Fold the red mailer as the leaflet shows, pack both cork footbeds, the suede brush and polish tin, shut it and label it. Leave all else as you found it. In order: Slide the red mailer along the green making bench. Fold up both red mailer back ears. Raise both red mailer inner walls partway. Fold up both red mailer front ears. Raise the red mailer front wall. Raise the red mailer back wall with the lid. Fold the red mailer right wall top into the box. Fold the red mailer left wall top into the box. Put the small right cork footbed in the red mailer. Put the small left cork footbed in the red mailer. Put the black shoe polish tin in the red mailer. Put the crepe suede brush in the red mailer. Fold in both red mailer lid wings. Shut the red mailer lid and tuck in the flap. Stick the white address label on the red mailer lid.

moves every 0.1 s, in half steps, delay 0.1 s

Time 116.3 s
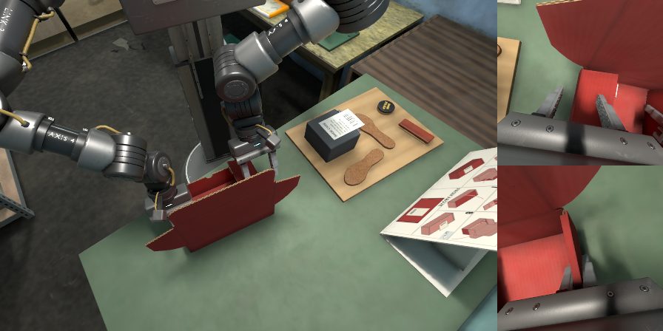C557 R449681310517592464409500458010e388578324 L502658334518591462409500459061e538559364

L482546491501500496500
R502506498495500497521 L489550496505500493500
R502498498 L498552498508500486500
R501490496 L507552503509500480495
R503490495 L511548504510500478500
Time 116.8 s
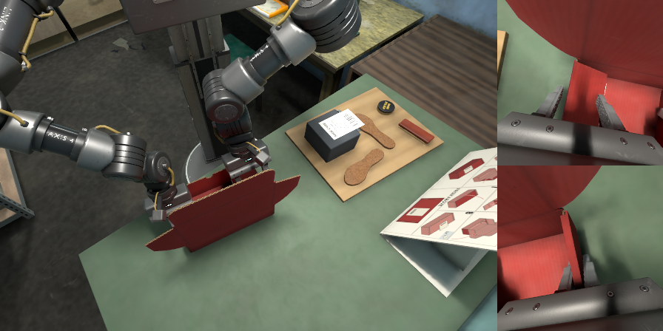C557 R449680310517591463409500458028e387577324 L500670333525590465409510459062e529569364

L514544508510500478488
L515534507511500480500
L516528509507500485490
L513518506504500489490
L507514505501500496490
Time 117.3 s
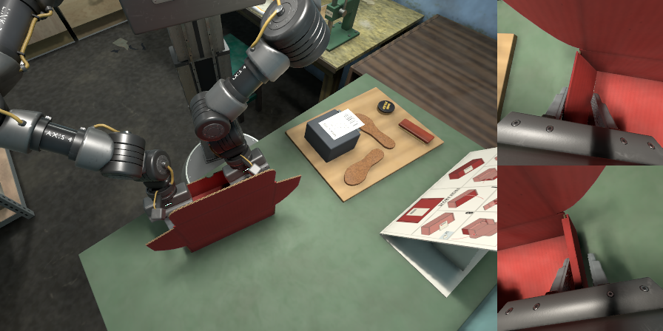C557 R449679310518591462409500458031e387577324 L503677335539588471412526460042e519576366

L502510502500500502490
L502508500499500504463
L500506500497500509500
R500500500 L500504500496500511500
hold
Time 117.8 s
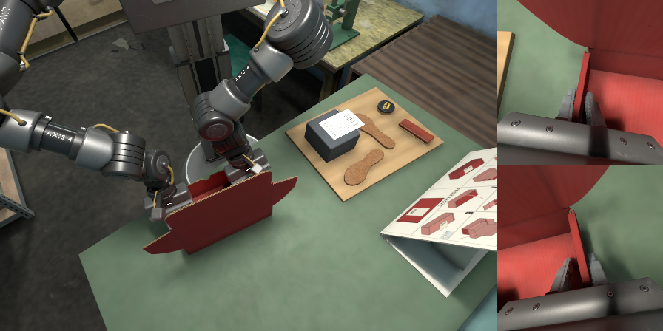C557 R449680310518591462409500458031e387577324 L503678335534589469411519459018e523575366

hold
hold
L506504501497500509491e535514504
L506506501491500520500e575520509
L509508503490500522500
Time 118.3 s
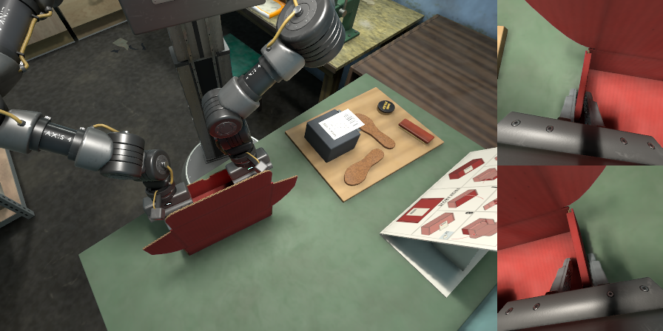C557 R449680310518591462409500458031e387578324 L503678335525590465409509459013e532577366

L509512503493500517500
L504518501497500509500
L500524500
L498528500
L500530500
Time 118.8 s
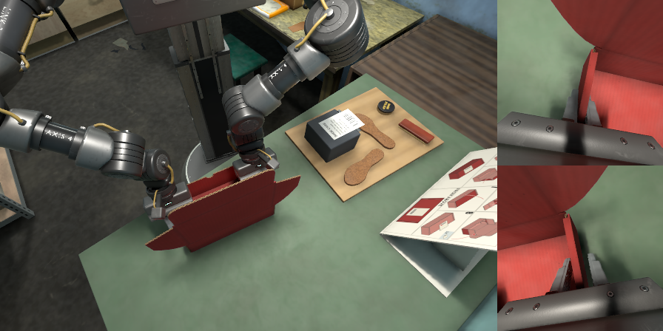C557 R449679310518591461409500458031e387577324 L503680335518591462409501459009e539579368

L502528500
L504524499498500498519
L506524499499500492500
L510524500502500486500
L512524500503500481500e462526503
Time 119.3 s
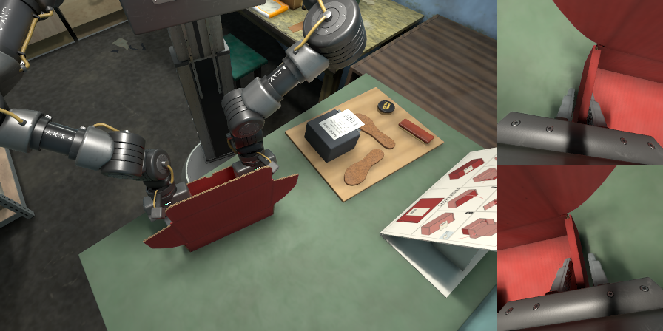C557 R449679310518591461409500458031e387578324 L503681336519592466409504459028e538579368

L512522498501500480500e460532505
L510522496
hold
hold
hold
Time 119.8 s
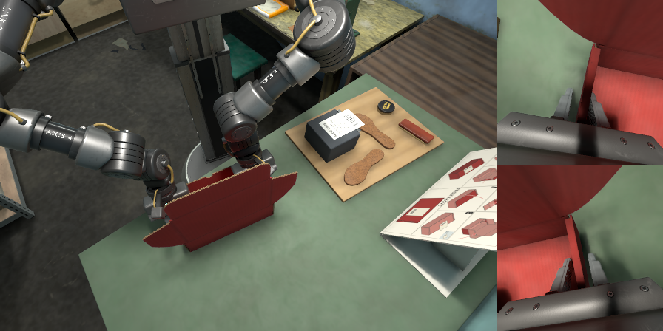C557 R449679310518591461409500458031e387577324 L504682336525592470409511460028e535581368

hold
R501502494
R501504494
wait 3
R500492500 L500506500
R497478507500500500540 L495486507
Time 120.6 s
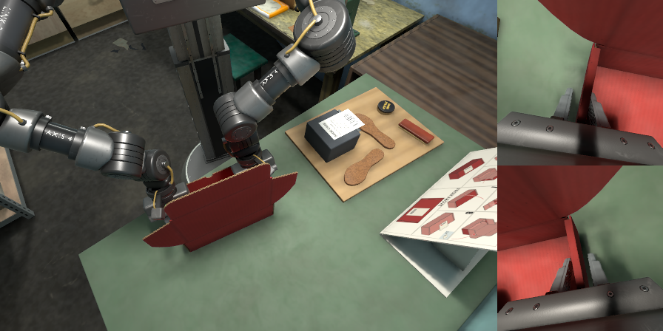C557 R449680310518591461409500458031e387577324 L504682336525592470409511460028e535581368

R494462511 L481448520
R491452520 L471406531491502495500e470426479
R488444524 L471382544498510498500e467380473
R488444526 L490384548502520498500e482364479
R488446522 L533414551508536499500e539382491
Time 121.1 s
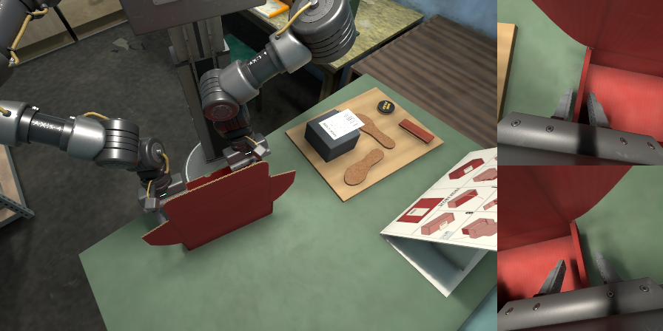C557 R447669314518590461409500458070e383570323 L499664343525591466408512463028e530563364

R491448520 L578446550510548500532
R489448516 L612474548515554504500
R486446513502500502500 L621486544515556504500e680466554
R479446506510506498500e474450502 L622494538513556504500e694486578
R471450499519514495500e459448507 L619496532513556504500e699506608
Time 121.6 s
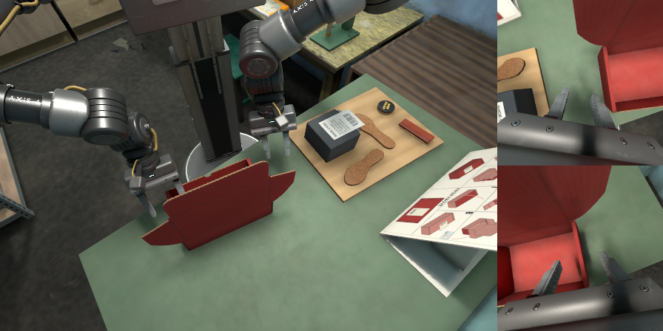C557 R444656318518591462409501458071e380560323 L520654354511594468401513504054e565550372

R466456492531524491500 L619500522513556504500e684514625
R467462487538530487500 L624506515513558502500
R468464481544532484500 L623508509513558502500e621514625
R466464479546532484500 L623508507513558502500e595514614
R466464478546534482500 L623510509513558502500e567502592
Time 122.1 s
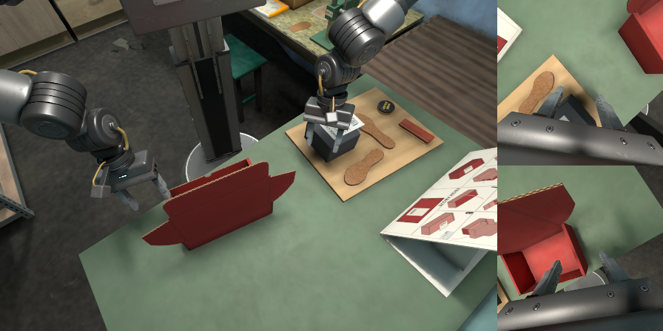C557 R436646315522596485403519482071e364551328 L550655358495597477414507550060e600553401

R466464478546534484500 L625510509513556502500e549500573
R468462477546534484500 L621506508511546502500e536508559
R470462477546534484500 L609508510509534503500
R475460474546534484500 L576506505504520501500
R481458471546534484500 L541502503502510500500
